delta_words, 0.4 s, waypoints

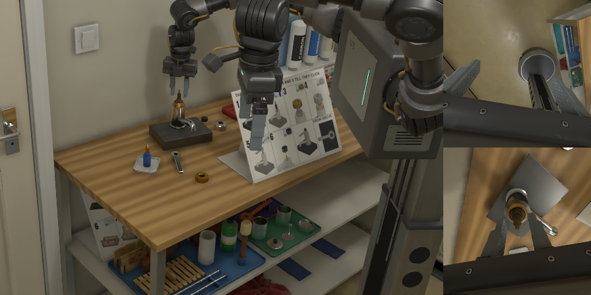R -79 901 1941, 0 100 0, 98 0 -19, 34. L 91 519 989, 0 100 0, -12 0 99, 110. Base. Camera 1890, 4 50 87, 100 -8 0

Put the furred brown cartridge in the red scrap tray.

R down 8 tipaway 0 L right 0 B500500500
